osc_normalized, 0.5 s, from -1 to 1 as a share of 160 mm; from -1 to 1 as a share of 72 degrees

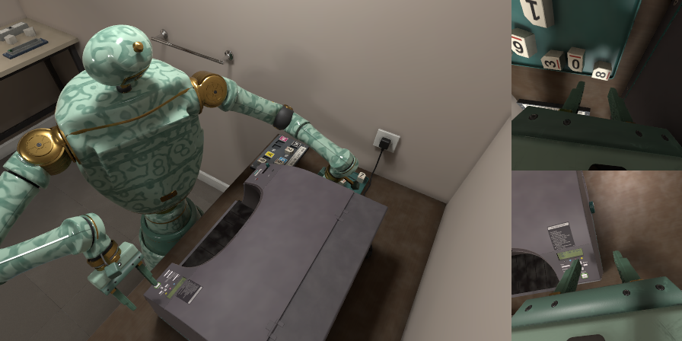R 460 -195 270, 49 19 -85, 36 -93 0, 60. L 380 499 72, -29 -9 -95, 27 -96 0, 44. Base. Camera 877 -134 1041, -56 38 -74, 58 81 -2

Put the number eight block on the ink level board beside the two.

[0.000, 0.000, 0.000, 0.000, 0.000, 0.000, -0.08, 0.046, 0.014, -0.074, -0.001, 0.006, -0.001, 0.20, 0.000, 0.000, 0.000]
